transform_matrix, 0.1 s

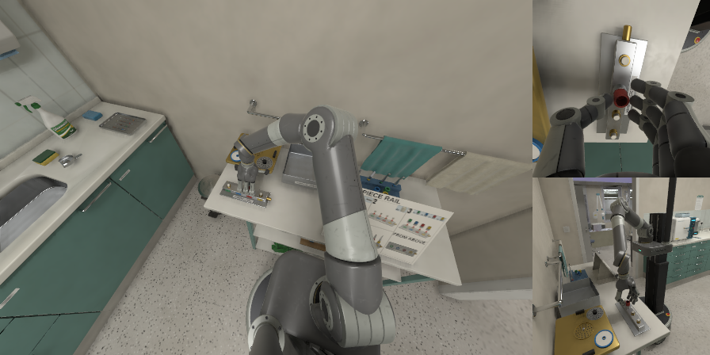R 453 428 94, -9 -1 -100, -99 -12 9, 28, tips 0 -27 176, 30 24 178, 0 25 178, -30 24 178. Base. Camera 8 180 904, 54 19 -82, 33 -95 0
matrix: 0.118 -0.989 -0.093 0.453 -0.993 -0.118 -0.006 0.428 -0.005 0.093 -0.996 0.094; gripper: 0.028; thumb: 0.000 -0.027 0.176; index: 0.030 0.024 0.178; middle: 0.000 0.025 0.178; ring: -0.030 0.024 0.178
base: 0.000 0.000 0.000

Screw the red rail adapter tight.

matrix: 0.114 -0.989 -0.093 0.452 -0.994 -0.114 -0.006 0.429 -0.004 0.093 -0.996 0.091; gripper: 0.016; thumb: 0.000 -0.018 0.176; index: 0.030 0.014 0.178; middle: 0.000 0.015 0.178; ring: -0.030 0.015 0.178
